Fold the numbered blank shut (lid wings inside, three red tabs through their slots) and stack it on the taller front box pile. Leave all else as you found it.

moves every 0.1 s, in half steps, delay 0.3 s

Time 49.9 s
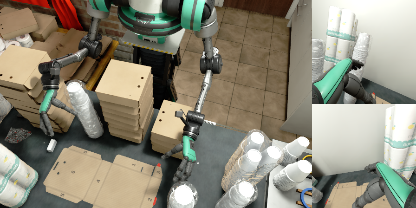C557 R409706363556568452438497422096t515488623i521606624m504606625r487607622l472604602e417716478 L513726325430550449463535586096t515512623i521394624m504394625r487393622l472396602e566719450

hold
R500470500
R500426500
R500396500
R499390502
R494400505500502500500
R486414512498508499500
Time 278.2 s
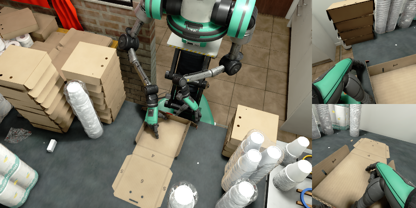C557 R505795404540590483464499407076t517484621i515606623m507544574r490540566l478539559e460741512 L540789415474589464405483526096t515509623i521395624m504394625r487393621l471396602e601753480

L495506479500520500500t504500500
L497504478500526500500
Rt494510502 L494504478500528500500
L489504477500528500500i501499500
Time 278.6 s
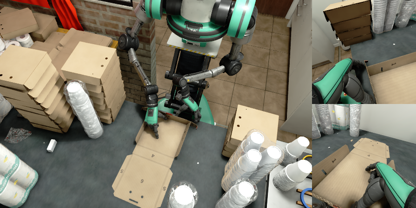C557 R505795404540590483464499407076t518484621i515605623m507544574r490540566l478539559e460741512 L540789414472590466407483533096t516509623i521395624m504394625r487393621l471396602e604753478

Rt494510502 L485504479500526500500
L483504483500522500500t508500500
L481504486500518500500t508500500i502500500
L481502489500516500500
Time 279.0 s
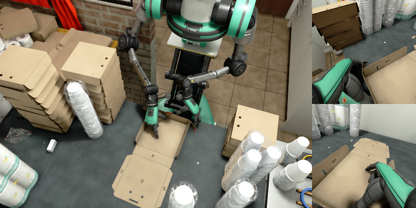C557 R505795404540590484464499407076t518484621i515606623m507544574r490540566l478539559e460741512 L539789411466590472416484551096t513509623i520394624m504394625r487393621l471396602e609752476

hold
hold
L494502495t506501500
hold
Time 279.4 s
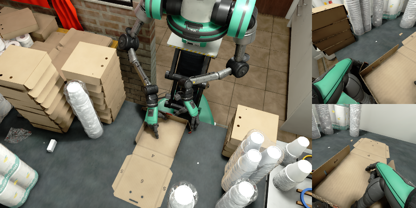C557 R505795404540590484464499407076t518484621i515606623m507544574r490540566l478539559e460741512 L536789410462590477423484562096t515507623i522395625m504394625r487393621l471396602e610752474

L494502495500500500500i500498499
Rt493509501i498485503 L489502494500504500500
L486502495500506500500
L486502495502504501500t505501500i500496499e498498489
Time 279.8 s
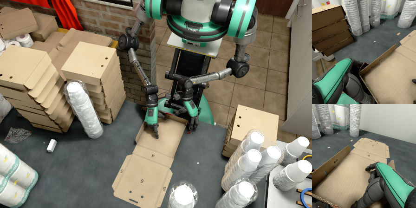C557 R505795404540590484464499407076t518484621i515606623m507544574r490540566l478539559e460741512 L536789410462590477424484562096t515507623i522395625m504394625r487393621l471396602e610752474

L485502497502504501500
L486502495
L486502495500502500500i500498499
L487502498500502500500
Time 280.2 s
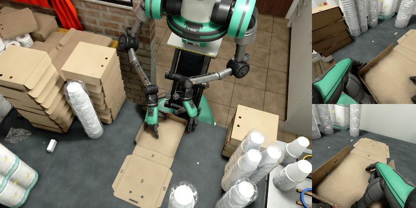C557 R505795404540590484464499407076t517484621i515606623m507544574r490540566l478539559e460741512 L534789410461590479426484565096t515507623i521394624m504394625r487393621l471396602e611751472

L487504498500502500500i500501500
Rt494510502 L487504498
L487502498t505501500i500502501
L486502499i500502501
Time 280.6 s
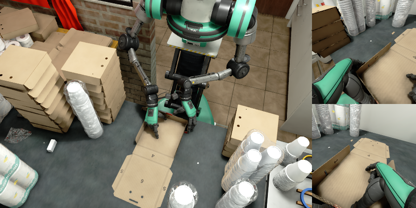C557 R505795404540590484464499407076t517484621i515606623m507544574r490540566l478539559e460741512 L532789410461590479428484567096t514507623i521391623m504394625r487393621l471396602e610751472

L486502499
Li500503501
Rt494511502
Li500504501
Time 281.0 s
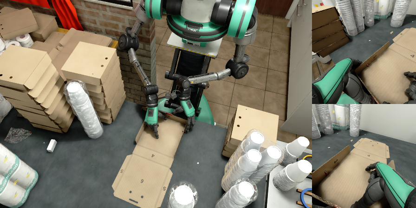C557 R505795404540590483464499407076t518484621i515605623m507544574r490540566l478539559e460741512 L531789411461590479428484568096t514508623i521392623m504394625r487393621l471396602e608752472

Li500504501
Li500505501
Li500506502
Li500509503
Rt494511503 Li500510503
Rt494512503 Li500511503
Lt505500500i500511503
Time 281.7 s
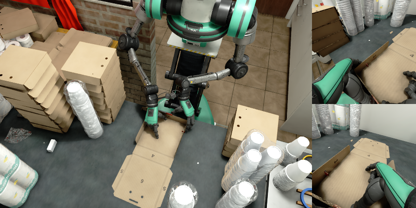C557 R505795404540590483464499407076t517484621i515606623m507544574r490540566l478539559e460741512 L530789411461590479428484567096t514508623i521393623m504394625r487393621l471396602e608752472

Ri498486503 Li500512503
Li500513503
hold
Rt494512502
Rt494511502
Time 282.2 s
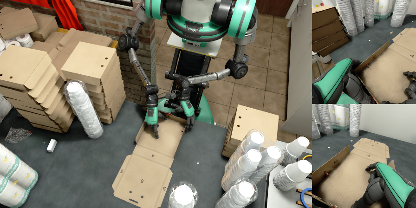C557 R505795404540590483464499407075t517484621i515605623m507544574r490540566l478539559e460741512 L531789410461590479428484567096t514509622i521397625m504394625r487393621l471396602e608752472

hold
Rt494510501
Rt494509501
hold
R501536506 L493502500
R499530504 L499500502
R500522503502500501500i499485504 L504494505i500512503
R500516503t495508501 L505482506
R500506503500500500500 L505472506
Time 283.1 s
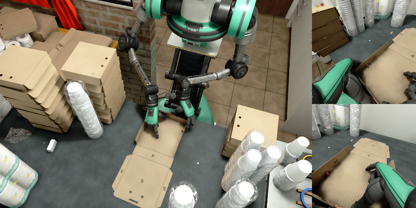C557 R505795404540590484464499407076t517484621i515606623m507544574r490540566l478539559e460741512 L531789411461590479428484567096t514509622i521397625m504394625r487393621l471396602e609752472

R500490503t495507501 L504468508
R499472502 L504468508t499501501i500506501
R500450497t500500501i501500500 L505470506t497503501i500499500
R500430497t503496501i501511498 L506468505i500489497
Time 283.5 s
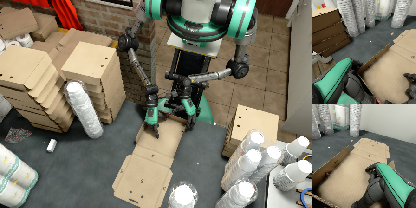C557 R505794404540590484464499407067t514489622i514598626m507544574r490540566l478539559e459741512 L533785411461590479428484567095t519509622i521404627m504394625r487393621l471396602e610752473

R501416498i501513497 L506462505t498502500i500487497e503498490
R500424500i500510497 L503464502
R500458500 L502480501
R500486500 Li500499500
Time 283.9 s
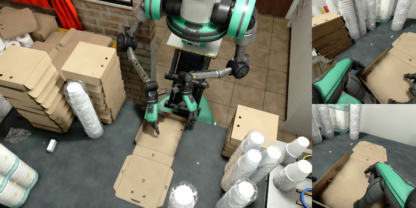C557 R505783404540590484464499407067t514489623i515599626m507544574r490540566l478539559e456738512 L534778413461590479428484567096t516512623i521401626m504394625r487393621l471396602e611751472

Ri500503499
hold
hold
hold
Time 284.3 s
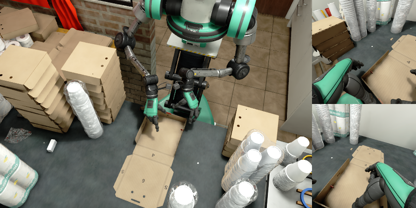C557 R505775404540590484464499407070t515488623i515602625m507544574r490540566l478539559e455737511 L534774413461590480428484567096t516512623i521395624m504394625r487393621l471396602e610751471

R500502500 L500500503
hold
L500500503
hold
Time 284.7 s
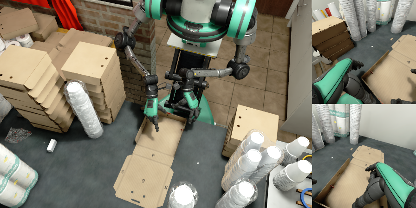C557 R505775404540590484464499407071t515488623i515605624m507544574r490540566l478539559e455737511 L534774413461590479428484567096t516512623i521396625m504394625r487393621l471396602e610751471

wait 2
Lm500503500
Li498498499m500519498r500513502l501503502
Li496499499m501547483r500543494l503525507
Li495499499m502556459r502563466l506556494
Lm502540454r503549447l507561466
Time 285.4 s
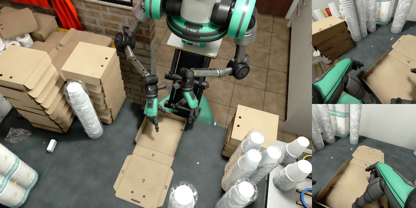C557 R505775404540590484464499407071t515488623i515605624m507544574r490540566l478539559e455737511 L534774414461590479428484567096t516512623i521396625m504396625r487394621l471396602e610751472

Lm502516468r502523457l504537454
Lm501503487l501509466
Lm500500496r500500496l500499485
Lr500499495l501499494
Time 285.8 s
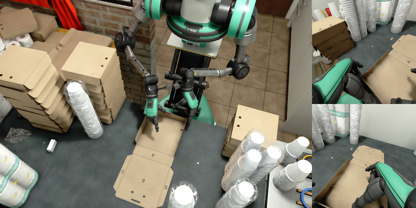C557 R505775404540590484464499407071t515488623i515605624m507544574r490540566l478539559e455737511 L534774414461590479428484567071t516512623i516398625m506455582r490459580l479460585e610751472

Ri501501500m500500502
Ri503501500m499501515r500499506l501499503 Lr500500498
R500500500i504501500m498519539r499502529l502497517 Lr500500499
Ri505501500m498543547r496534553l498515542
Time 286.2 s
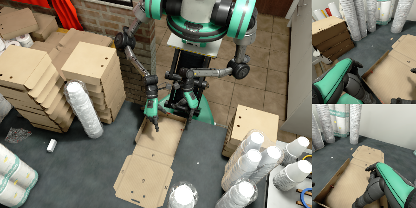C557 R505775404540590484464499407071t515488623i515605624m507544574r490540566l478539559e455737511 L534774414461590479428484567070t516512623i516398625m506456575r490460568l479461560e610751472

Rm499553533r497556548l493550544
Rm500540512r498562524l492563525
Rm500522500l494547503
Rm500512500r501517498l500520495
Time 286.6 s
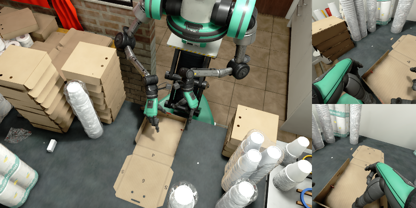C557 R505775404540590484464499407085t515488623i520606624m504571621r488554611l479542592e455737511 L534774414461590479428484567070t516512623i516398625m506456575r490460567l479461559e610751472

Rl500509495 L500500500500502500500
R498500513500508497500 L493500492498512499500
R496502532500520497500e501506533 L485500484497524500500
R495502544500528497500l500501500 L478500479496534499500
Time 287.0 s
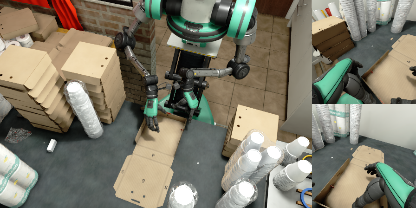C557 R505775404540590484464499407096t515488623i521606624m504605625r487606622l472600605e455737511 L534774414461590480428484567070t516512623i516398625m506456575r490460567l479461559e611751472

R494502545501530496500 L478502476494536501500
R494502545501530496500 L479502477494536501500
R494502545501528496500 L478500476494536501500
R494500545501528496500 L477500478496536499500
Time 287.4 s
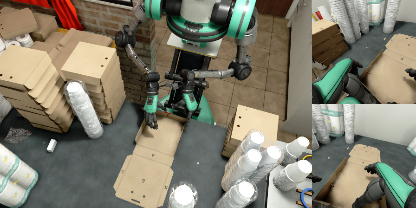C557 R504775410539589478451500413096t515488623i521606624m504606626r488606622l472605602e456739519 L531775410458590485441486580070t516512623i516398625m506456575r490460567l479461559e614750467

R492500544500530497500 L478502476494536501500
R494502545500530497500 L478502476494536501500e518484466
R497502545501528496500 L478500476494534501500
R495502544501528496500 L478500476494534501500
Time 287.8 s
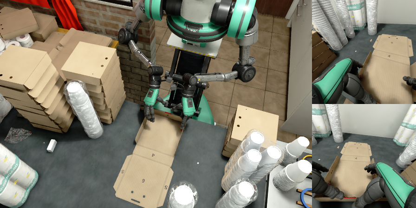C557 R502776419536588470433502426096t515488623i521606624m504606626r488606622l472604602e460742529 L526775406456589494464489593070t516512623i516398625m506456575r490460567l479461559e617748462

R495502544501528496500 L478502476494536501500
R494502545501528496500e516502532 L475500477496536499500
R495502544501530496500e517502530 L475500477496536499500
R495502544501530496500 L475502477494536501500
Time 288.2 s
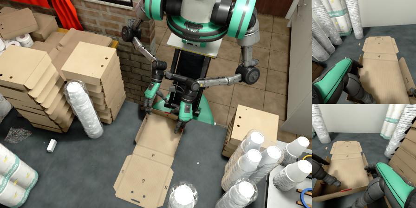C557 R501776429532587462419504441096t515488623i521606624m504606626r488606622l472604602e464743537 L521776401455589502489493599070t516512623i516398625m506456575r490460567l479461559e619744455

R497502545501528496500 L478502476494536501500
R497502545501528498500 L478500476494536501500
R495502544501528498500 L477500478494534501500
R496502532500520497500 L483500483496524499500
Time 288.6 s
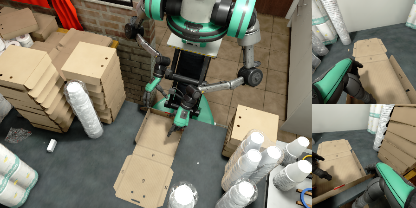C557 R499776438526586457409508460096t515488623i521606624m504606626r488606622l472604602e468743544 L515776396457590510516496599070t516512623i516398625m506456575r490460567l479461559e619740448

hold
R499500502501502498500
hold
hold
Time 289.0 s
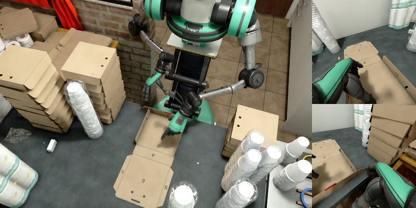C557 R498777445520586453403509476096t515488623i521606624m504606626r488606622l472604602e472743549 L512776392461591516536499593070t516512623i516398625m506456575r490460567l479461559e618737442

R492520501507496500500 L497530508500498500500
R482540501514494501500 L494560515500496500500
R480544500513494499500e482496491 L493568517500496500500e490516520
R486538495510496497500 L493558512500496500500
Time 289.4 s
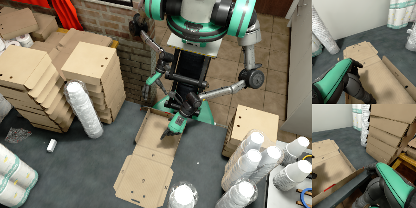C557 R498777445520586454403510476096t515488623i521606624m504606626r488606622l472604602e471743548 L512777392461591516536500593070t516512623i516398625m506456575r490460567l479461559e617738443

R492534491505496496500 L496546505
R494526491504498495500 L499534502
R496514495 L500518500
R500504497
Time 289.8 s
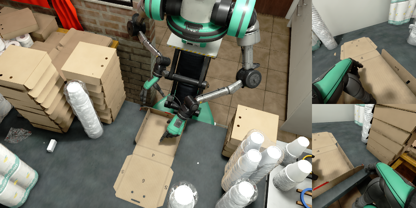C557 R495786445523590462404513474096t515488623i521606624m504606626r488606622l472604602e469743547 L510790395461591515534499594070t516512623i516398625m506456575r490460567l479461559e615741447

hold
hold
hold
hold
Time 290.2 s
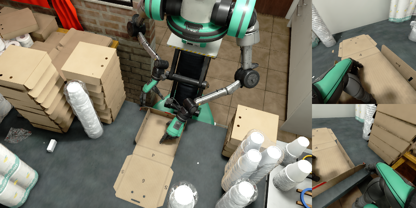C557 R494789444525590463405515473096t515488623i521606624m504606626r488606622l472604602e469743546 L510793395460591515533499594070t516512623i516398625m506456574r490460567l479461559e615742448

hold
R500498500
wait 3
L500502500
L500506500
L500512500
L500514500
L502516501i499496499
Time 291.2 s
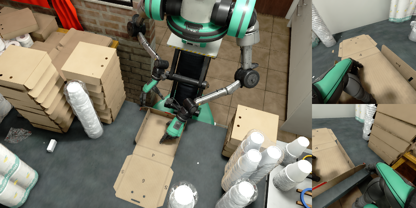C557 R494789444525590463405515473096t515488623i521606624m504606626r488606622l472604602e469743546 L510794395460591515533499594070t516512623i516398625m506456574r490460567l479461559e614742448

L502516501i499495498
Lt499500500
L500516500i499496498
hold
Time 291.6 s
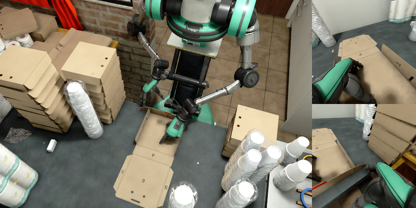C557 R494789444525590463405515473096t515488623i521606624m504606626r488606622l472604602e469743546 L510795395459590514534501594071t516512623i516396624m506456574r490460567l479461559e614742448

L502516501i498497499
Lt498499500
hold
Li498500500
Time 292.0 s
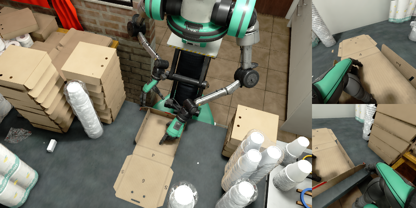C557 R494789444525590463405515473096t515488623i521606624m504606626r488606622l472604602e469743546 L510795395460590514534500594074t516513623i516393623m506456574r490460567l479461559e614742448

Li498501500
Lt497498501
R498500493 Li498502500
R496498485501500498500 Lt497497501
R494498478 Li498503501
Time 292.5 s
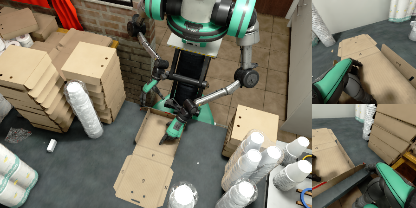C557 R494789444525590463405515473096t515488623i521606624m504606626r488606622l472604602e469743546 L510795395460590515534500594074t516514623i516392623m506456574r490460567l479461559e614742448

R490498473 L503516502
R491500471 Lt497497501i498504501
R494500468 Lt496497501i498504501
R497500470 Li498505501
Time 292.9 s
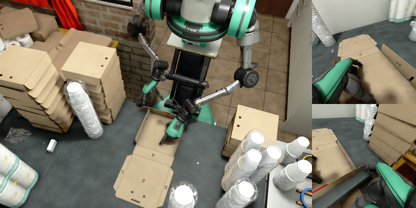C557 R494788441525589463405516473096t515488623i521606624m504606626r488606622l472604602e470744543 L510795395460590514534500594074t516513623i515392623m506456574r490460567l479461559e614742448

R501500471 Li498506502
R505500474 Li498508502
R509500477i501500500 Lt496496501i498509502
R507500483e500504483 Li498510503
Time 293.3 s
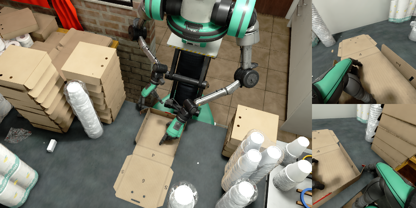C557 R493788435525590463405516473096t515488623i521606624m504606626r488606622l472604602e471746538 L510795395460590514534500594074t516513623i515392623m506456574r490460567l479461559e614742448

Lt496495501i498512503
Li498513503
Li498514503
Lt496494502i499515504
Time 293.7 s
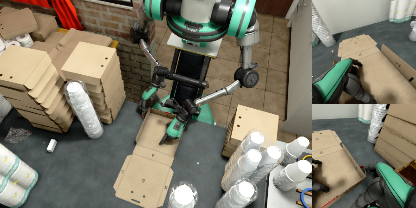C557 R494788431525590463405516473096t515488623i521606624m504606626r488606622l472604602e472747534 L510795395459590514534500594074t516514623i515393623m506456574r490460567l479461559e614742448

hold
R500500497 Lt495493502
R500502497
hold
